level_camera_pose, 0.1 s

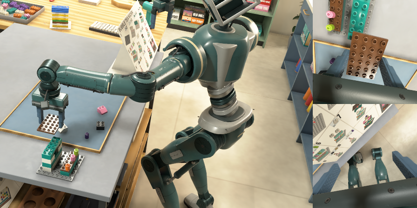R 119 730 1771, 0 100 0, 67 0 74, 110. L -261 848 1051, 0 100 1, -98 0 18, 63. Base. Camera 979, 7 57 82, 99 -13 0
R530682693500600500567500574110 L435712513500600501402500518063 B500500500

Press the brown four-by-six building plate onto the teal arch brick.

L438714500500600501402500519051
